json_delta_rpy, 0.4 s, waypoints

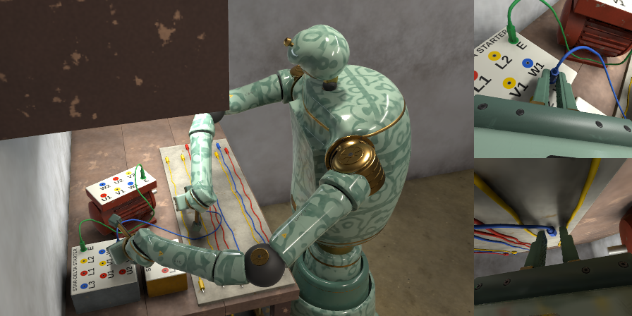R 477 -128 30, 20 -73 -65, 96 27 0, 22. L 666 119 99, 41 -70 -59, -85 -52 4, 12. Base. Camera 474 1096 1020, -11 -82 -56, -99 13 0

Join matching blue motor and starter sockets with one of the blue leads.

{"right": {"position": {"x": -0.4, "y": 0.3, "z": -1.0}, "rotation": {"roll": 0.1, "pitch": 0.0, "yaw": 0.0}, "grip": 0.00}, "left": {"position": {"x": 0.3, "y": -0.8, "z": -0.7}, "rotation": {"roll": 0.0, "pitch": 0.1, "yaw": 0.0}, "grip": 0.00}, "base": {"forward": -0.1, "left": 0.0, "turn_left": 0.0}}
